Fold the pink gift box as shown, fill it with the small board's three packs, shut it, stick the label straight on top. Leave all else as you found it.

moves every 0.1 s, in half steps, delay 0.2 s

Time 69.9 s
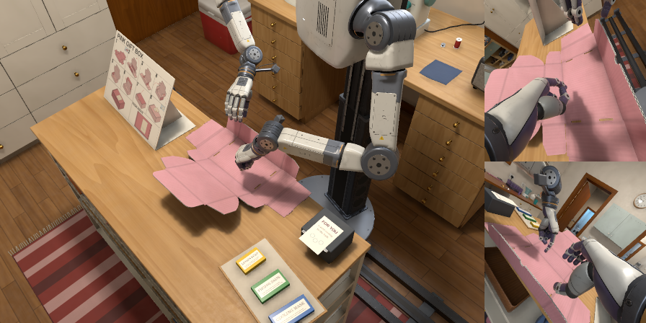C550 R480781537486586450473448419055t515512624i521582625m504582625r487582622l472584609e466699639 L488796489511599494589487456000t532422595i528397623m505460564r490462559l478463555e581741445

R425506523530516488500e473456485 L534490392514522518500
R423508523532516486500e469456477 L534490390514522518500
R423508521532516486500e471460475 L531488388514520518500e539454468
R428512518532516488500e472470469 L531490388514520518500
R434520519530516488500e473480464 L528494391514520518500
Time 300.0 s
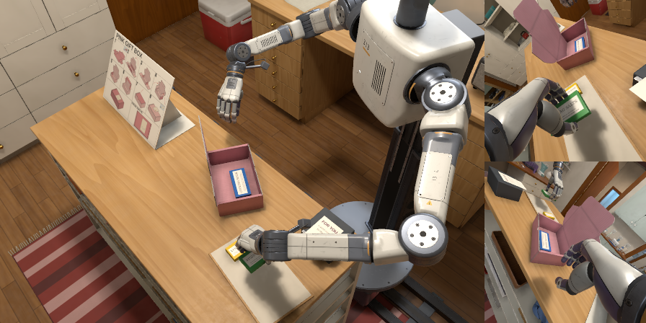C550 R474780536493597475475474407034t515523624i521571625m504572625r488572622l473574609e548743616 L492783404500600500559500419053t516491625i521423626m504424626r487424621l472428609e582716369

L488496588502460500500t499481498m501507498
L488498588502460500500
L487496592502460500500
L486496594500460500500
L482498597500460502500e444532539
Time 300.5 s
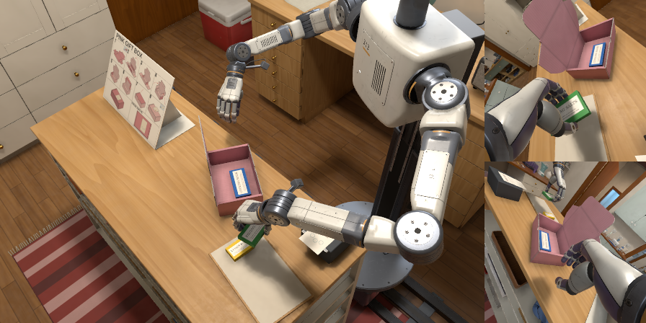C550 R474780536493597475475474407034t515523624i521571625m504572625r488571622l473574609e548743616 L490780424501600500582499443053t515491624i521423626m504424626r487424621l472428609e579715370

L479500602500460502500e436538551
L476500607500460500500e427542565
L472498609500460500500e421544578
L471500612500460500500e420542591
L471498612500460500500
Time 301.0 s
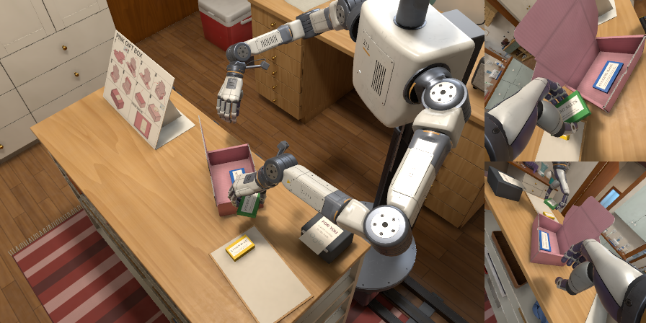C550 R474780536493597475475474407034t515523624i521571625m504572625r488572622l473574609e548742616 L485780449500600500596500473053t515491624i521423626m504424626r487424621l472428609e564723381

L471500614500460500500
L472502611498460500500
L476516596498466500500e448524610
L483542572500476500500e472524585
L490566543500486500500e493528556
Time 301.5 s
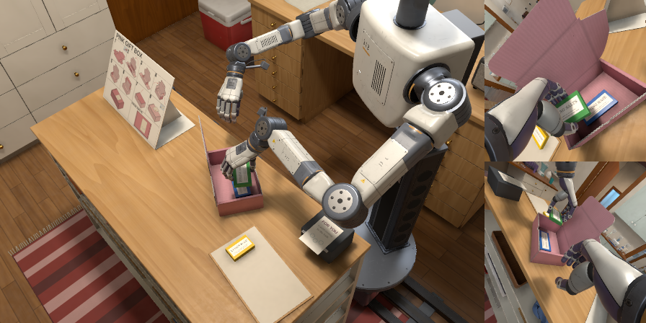C550 R474780536493597475475474407034t515523624i521571625m504572625r488572622l473574609e548743616 L478780477501600500600499508053t515491624i521423626m504424626r487424621l472428609e546733406

L497578515e508532531
L500576502e515530515
L502568498e514526511
L500558500e512520510
L500548500
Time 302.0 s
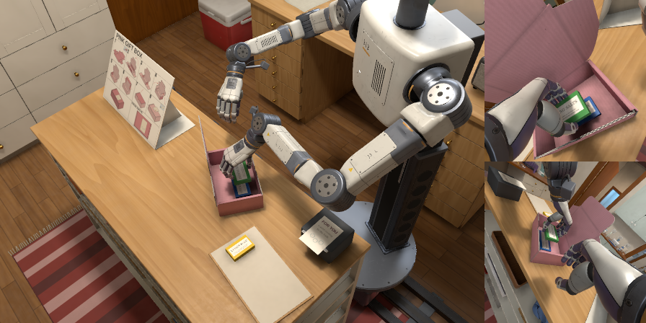C550 R474780536493597475475474407034t515523624i521571625m504572625r488572622l473574609e548743616 L476795487501600500598499520053t515491624i521423626m504424626r487424621l472428609e544739420

L500534500t500490499i500505499m500504499r500501500
Lt501500500i500501500m500501500r500501500
Lt500502500i500498500m500498500r500498500l500498500
Lt500503500i500495500m500495500r500495500l500495500
L500500500t499508500i500486500m500487500r500487500l500486500
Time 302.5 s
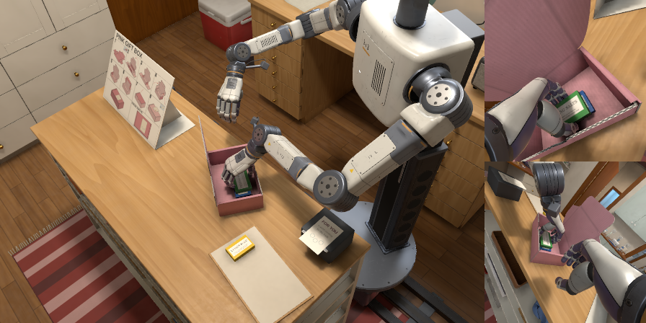C550 R474780536493597475475474407034t515523624i521571625m504572625r488571622l473574609e548743616 L476805487501600500598499520054t515493624i521423626m504424626r487424621l472428609e546743423

Li500488500m500488500r500488500l500482499
Lt500501500i500493500m500493500l500487499
Lt500497500i500499500
Lt500496500
hold
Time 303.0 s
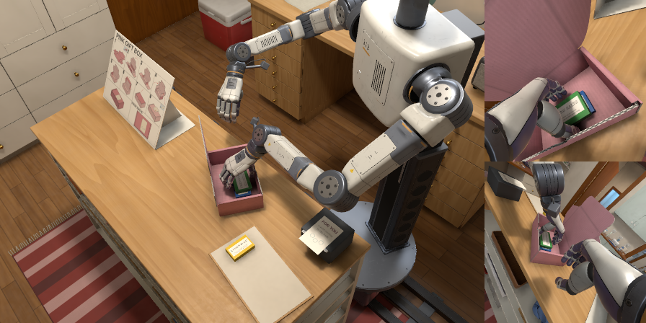C550 R474780536493597475475474407034t515523624i521571625m504572625r488571622l473574609e548743616 L475805487500600500598500520075t515500624i521410626m504410626r487410621l472408608e546743423

Lt500499500
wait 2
L500468500
L500436500
L501408494e483464475
L503404485500502500500e483460467
L509416464500510500500e498460445
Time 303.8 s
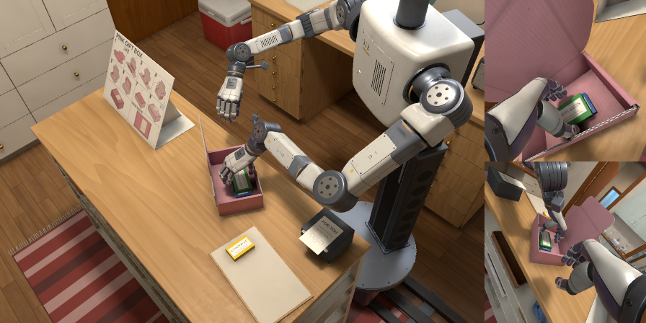C550 R474780536493597475475474407034t515523624i521571625m504572625r488572622l473574609e548743616 L476800487500600500598500520071t515496624i521410626m504410626r487410621l472408608e545742421

L515440440500520500500e516466424
L522464412500530500500
L527482395500536500500
L529492385500538498500
L529494386500538498500e573458394
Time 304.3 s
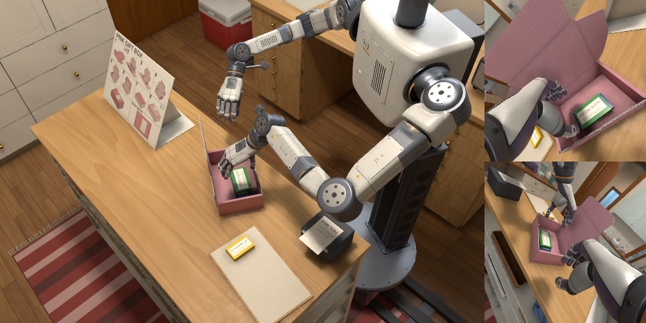C550 R474780536493597475475474407034t515523624i521571625m504572625r488571622l473574609e548743616 L478782479500600500599500511071t515496624i521410626m504410626r487410621l472408608e546733406

L527494387500538500500e575452404
L524498392500538500500e576450416
L518502401502538500500
L508506413502538498500
L497512429500540498500
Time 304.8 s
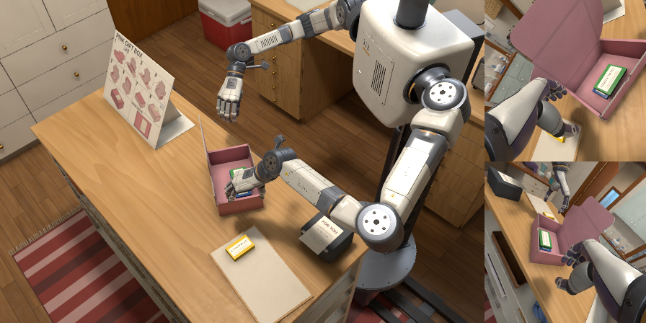C550 R474780536493597475475474407034t515523624i521571625m504572625r488571622l473574609e548743616 L485780448500600500597500474071t515496624i521410626m504410626r487410621l472408608e565723380

L487514443500540500500
L480518451500540500500
L479518455500540500500
L478518457500540500500
L480516461500538500500
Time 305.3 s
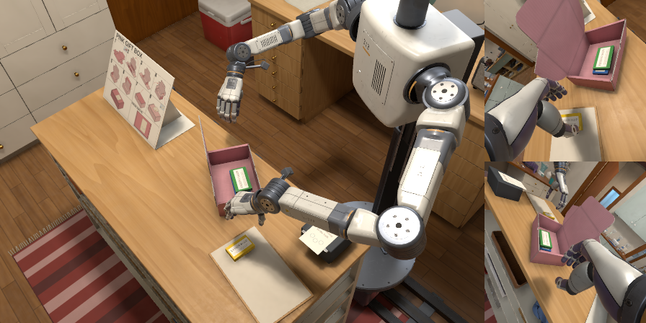C550 R474780536493597475475474407034t515523624i521571625m504572625r488571622l473574609e548742616 L484783431500600500583500444071t515496624i521410626m504410626r487410621l472408608e571715374

L484514468500532502500
L488512478500524500500
L493506487500514500500
L497502496
hold
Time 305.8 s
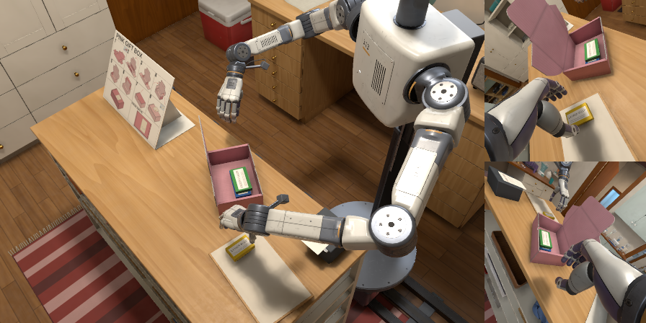C550 R474780536493597475475474407034t515523624i521571625m504572625r488572622l473574609e548742616 L480787422500600500563500422071t515496624i521410626m504410626r487410621l472408608e568718377

hold
L498528498500502500500t500498500i500499500r500502500l500502501
L495556497500504500500t500492500i500502500m500502499
L495580497t500498500i499500500m500501500e486536525
L494582499498502500500t500492500i500504500m500503500e485536527
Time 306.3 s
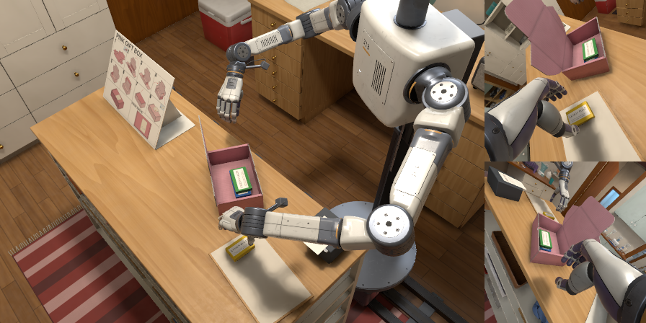C550 R474780536493597475475474407034t515523624i521571625m504572625r488572622l473574609e548742616 L479788421500600500560500420071t515496624i521410626m504410626r487410621l472408608e567720378

L498574498t500503500i500502500m500501500e488534525
L500554500t500503500e494528520
L500528500500500502500
L500510500
L500502500
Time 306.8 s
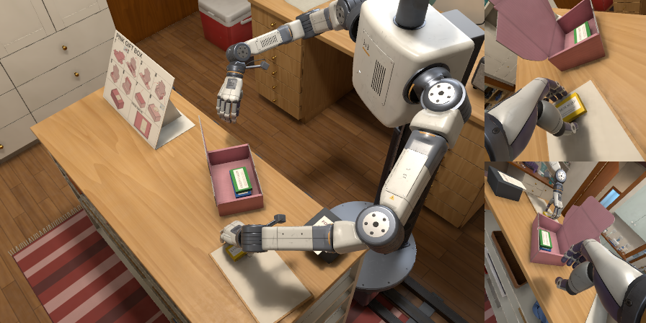C550 R474780536493597475475474407034t515523624i521571625m504572625r488571622l473574609e548743616 L478807421501600500559499419065t515493625i521412626m504413625r487411621l472410609e564728384

Lt500496500i500503500m500505500r500506500l500505500
hold
Lt500496500i500503500m500505500r500505500l500504500
Lt500496500i500503500m500505500r500505500l500505500
Lt500496500i500504500m500505500r500505500l500505500
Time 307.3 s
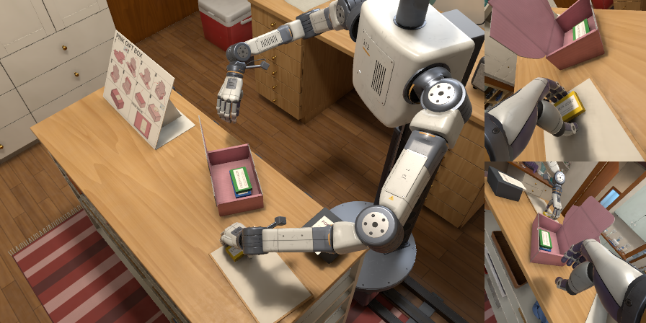C550 R474780536493597475475474407034t515523624i521571625m504572625r488572622l473574609e548743616 L478808421500600500559500419060t515491625i521415626m504416625r487416621l472415609e564729384

Lt500496500i500504500m500505500r500505500l500505500
Lt500496500i500504500m500505500r500505500l500505500
Lt500496500i500505500m500505500r500505500l500505500
Lt500501500i500505500m499500500r500505500l500505500
Li500506500m500499500r500499500l500505500
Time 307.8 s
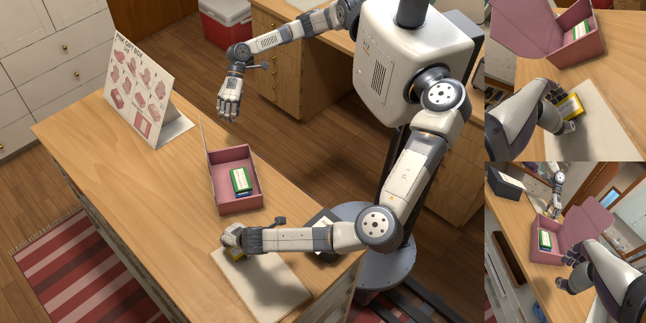C550 R474780536493597475475474407034t515523624i521571625m504572625r488572622l473574609e548743616 L478808421500600500559500419049t515486625i521420626m504423625r487423621l472422609e564729384

Li500506500l500505500
Lt500493499i500502499m500502499r500501500l500501500
Lt501486498i500504499m500504499r500501500
Lt501480497i500508498m500506499r500502500
Li500510498r500502500
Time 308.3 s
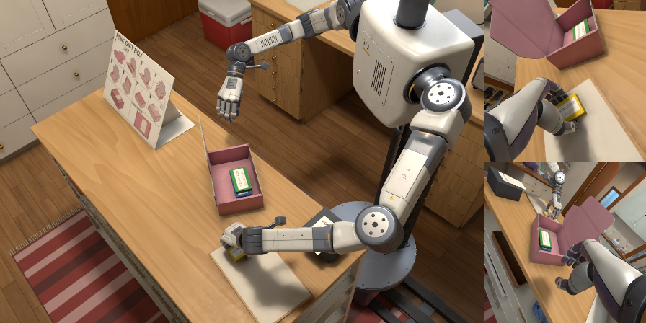C550 R474780536493597475475474407034t515523624i521571625m504572625r488572622l473574609e548743616 L478808421500600500559500419048t515488625i521425626m504424625r487424621l472429609e564729384

Lt501482497i500511498m500506499l500501500
Lr500503500
hold
Lt500482497
hold
L500484500
L500456500
L500426500
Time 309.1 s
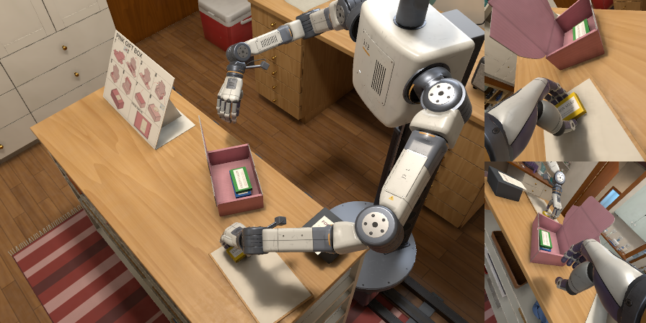C550 R474780536493597475475474407034t515523624i521571625m504572625r488571622l473574609e548743616 L478808421500600500559500419045t516485624i521425625m504425625r487426622l472429609e564729384

L500404500
L503404506e507446470
L504414509500496500500r501503499
L509436517500486498500
L515456524500474498500
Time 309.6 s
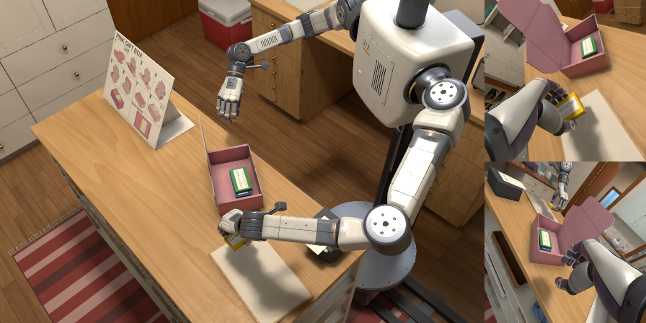C550 R474780536493597475475474407034t515523624i521571625m504572625r488571622l473574609e548743616 L479788421499600500559500419045t516485624i521425625m504425625r487426622l472429609e566720378

L519474533500466500500
L522488539502462500500
L524494542502460500500
L524498542502460500500
L521498547500462500500
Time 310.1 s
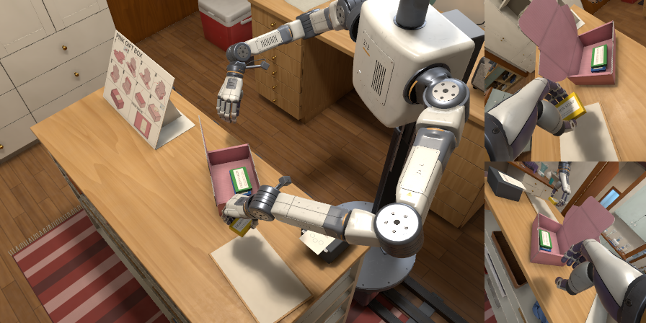C550 R474780536493597475475474407034t515523624i521571625m504572625r488571622l473574609e548743616 L483780428500600500577500437045t516485624i521425625m504425625r488426622l472429609e570713374

L514498554500462500500
L505498566500462500500
L494498576500462500500e458528535
L486498588500462500500
L478498600500462500500
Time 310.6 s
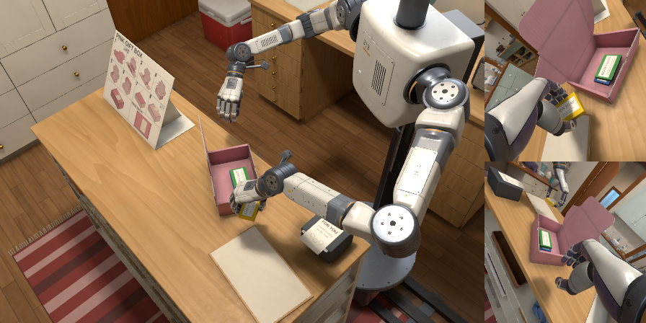C550 R474780536493597475475474407034t515523624i521571625m504572625r488572622l473574609e548743616 L487780442500600500594500465045t516485624i521425625m504425625r488426622l472429609e569716375

L475500605500464500500
L472500609500464500500e422536594
L472500609500464500500e424528604
L472500609500464500500e430524611
L474510599500468500500e443524609
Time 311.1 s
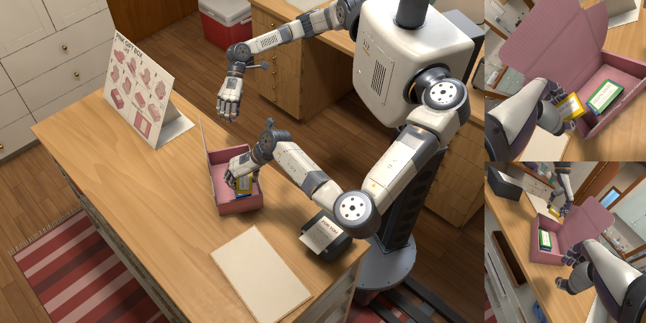C550 R474780536493597475475474407034t515523624i521571625m504572625r488571622l473574609e548743616 L481780467500600500600500497045t516485624i521425625m504425625r488426622l472429609e552725392

L479526579498474500500
L488548553498482500500
L495564525
L499568504
L500564498
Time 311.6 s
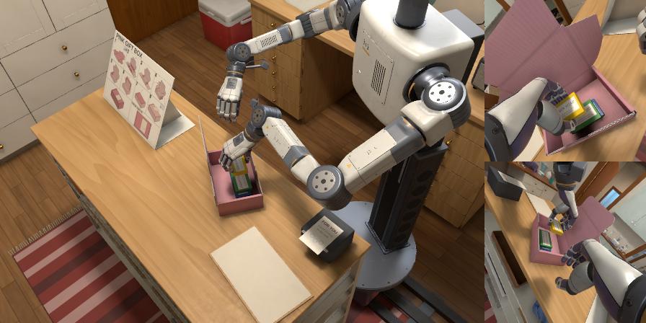C550 R474780536493597475475474407034t515523624i521571625m504572625r488571622l473574609e548743616 L476786487501600500598500519045t516485624i521425625m504425625r488426622l472429609e540732417

L502554500e510518508
L500546502e508514509
L500532500t500491499i499505499m500503499r500501500e505510505
L500518500t499500500i500501500m500501500r500501500e503508504
Lt500502500i500498500m500498500r500498500l500498500e500502500
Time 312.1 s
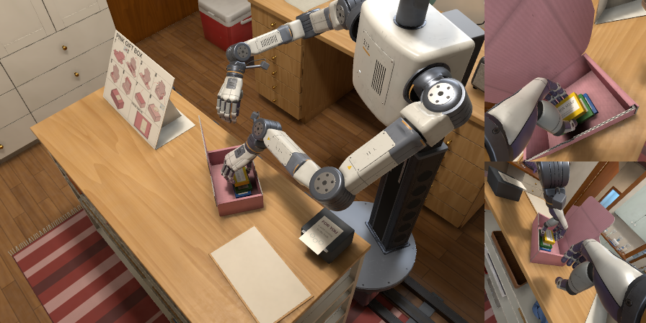C550 R474780536493597475475474407034t515523624i521571625m504572625r488571622l473574609e548742616 L476800487500600500598500519045t516485624i521425625m504425625r488426622l472429609e542738421

L500500500500498500500t500503500i500496500m500495500r500495500l500495500
Lt500508500i500489500m500489500r500488500l500485500
Lt500507500i500491500r500490500l500485500
Lt500503500m500495500
Lt500499500i500499500l501497500
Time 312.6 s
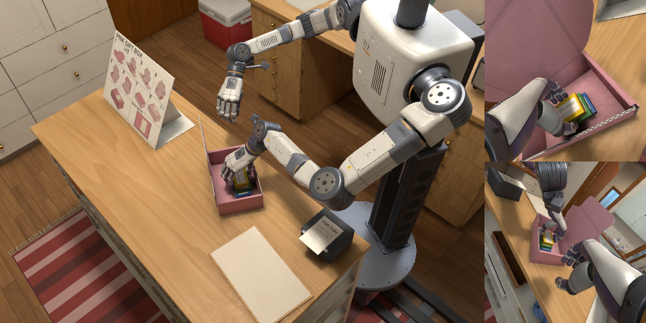C550 R474780536493597475475474407034t515523624i521571625m504572625r488571622l473574609e548743616 L476802487500600500598500520060t515492624i521417626m504417625r488417622l472418610e543739421

hold
hold
L500470500l500499500
L500436498l500500499
L500406498e484462479
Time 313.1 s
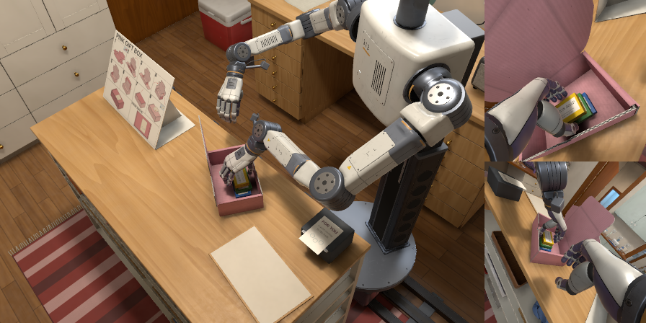C550 R474780536493597475475474407034t515523624i521571625m504572625r488571622l473574609e548743616 L476801487500600500598500520063t515493624i521414626m504414625r488414622l472412609e543739421

L499392496t500494500i500505500m500506500r500506500l500503500e479452477
L497384493502504498500t500498500i500501500m500501500l499503499e479446476
L493384485501508496500t500493500i500503500m500501500r500506500l499503499e483444473
L492384479501508494500t499496500i500505500m500505500r500504500l499497498e485442472
L492384477501508494500t499496500i500505500m500505500r500505500l500501499e485440474
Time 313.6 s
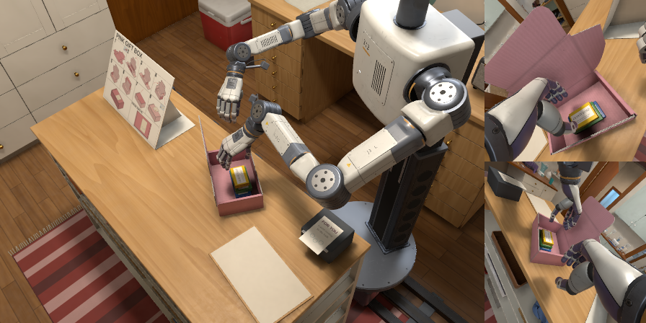C550 R474780536493597475475474407034t515523624i521571625m504572625r488571622l473574609e548743616 L475777486501600500598499519057t516489624i521416626m504417625r488419622l473418611e539730417

L492386477503508493500t500496500i500505500m500505500r500504500l500504500e486440478
L490386478503510493500t500496500i500505500m500505500
L486390478501510494500t500499500i500501500m500501500l500504500
L475400476501508494500t500493499i500504499m500502499
L449430477t500498500i500501500m500501500
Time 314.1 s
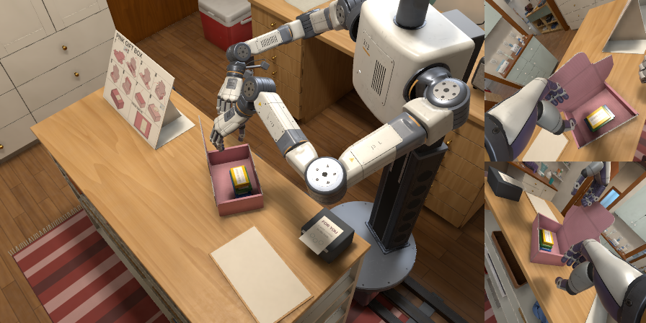C550 R474780536493597475475474407034t515523624i521571625m504572625r488571622l473574609e548743616 L473748481506600502599494511043t515483624i521424626m504424625r488425622l472421609e535715410

L424458478t500495500i500504500m500502500
L415480480t500502500i500500501
L424488484t500502500i500499500
L453496491
hold
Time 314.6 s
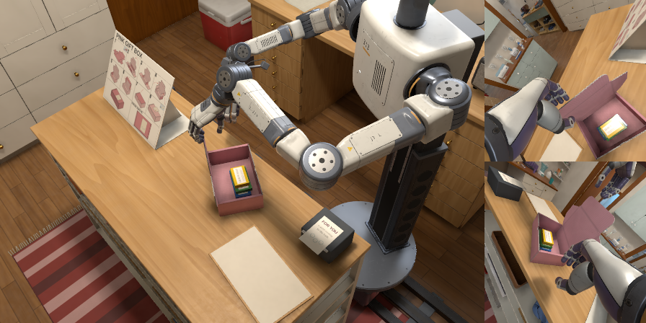C550 R474780536493597475475474407034t515523624i521571625m504572625r488572622l473574609e548743616 L458734475509600502599491508038t515479624i521427626m504426625r488425622l472423609e532705413

hold
hold
hold
L502526502499502504500e504508491
L504550501497502507500
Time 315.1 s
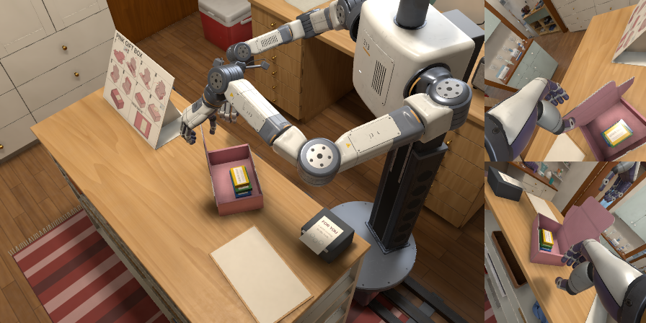C550 R474780536493597475475474407034t515523624i521571625m504572625r488571622l473574609e548743616 L455734474508600502599492508040t515481624i521425625m504426625r488425622l472423609e530704416

L508566500498500509500
L508562498500498508500
L506542501499500506500
hold
hold
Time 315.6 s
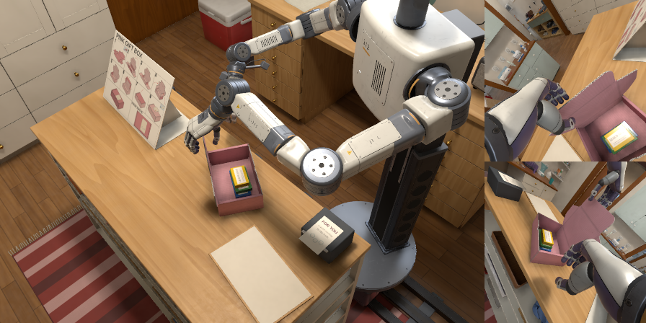C550 R474780536493597475475474407034t515523624i521571625m504572625r488571622l473574609e548743616 L456746474502600500600498508040t515481624i521425625m504426625r488425622l472423609e533710413

Lt500495500i500505500m500505500r500505500l500505500
hold
Li500505500m500505500r500505500l500505500
Lt500497500i500505500m500505500r500505500l500505500
Lt500497500i500505500m500505500r500505500l500505500
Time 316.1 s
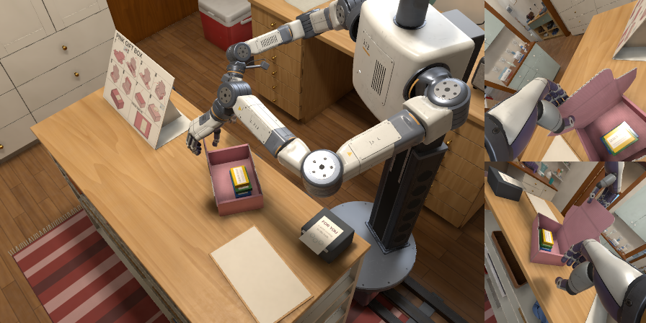C550 R474780536493597475475474407034t515523624i521571625m504572625r488571622l473574609e548743616 L456747475502600500600498508033t515477624i521429625m504430625r488429622l472427609e533711413

Lt500496500i500505500m500505500r500505500l500505500
Lt500496500i500505500m500505500r500505500l500505500
Lt500496500i500505500m500505500r500505500l500505500
Lt500496500i500505500m500505500r500505500l500505500
Lt500496500i500506500m500505500r500505500l500505500
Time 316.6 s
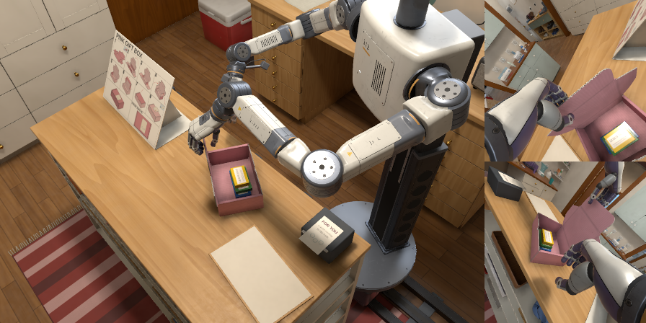C550 R474780536493597475475474407034t515523624i521571625m504572625r488572622l473574609e548743616 L456747475502600500600498508019t515472624i521437626m504438625r488437622l472435609e533711413

Lt500496500i500506500m500505500r500505500l500505500
Lt500496500i500506500m500505500r500505500l501505500
Lt500496500i500507499m500505500r500505500l501506500
Lt500496500m500504500r500505500
L502500500500500502500t500495500
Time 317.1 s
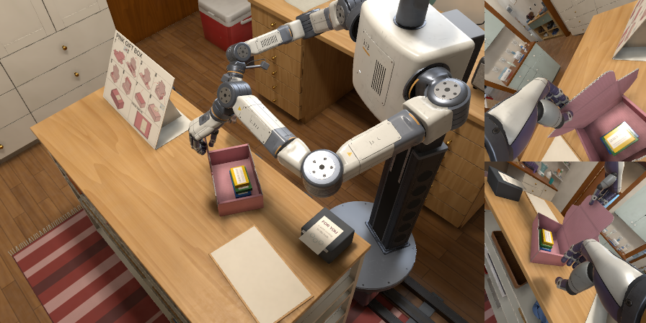C550 R474780536493597475475474407034t515523624i521571625m504572625r488571622l473574609e548743616 L456747475502600500600498508005t515466624i521446626m504446625r488445622l472444609e533711413

L508502500497500515500t500497499r500506500l500505500
L516502501495500527500t500492497i499505498m500502499
L523504504493500536500t501488495i499508497m501503498
L523504504493500538500t501487495i499508497r500503498
L523506506493500538500t501487496i499509497m500504498e518520478
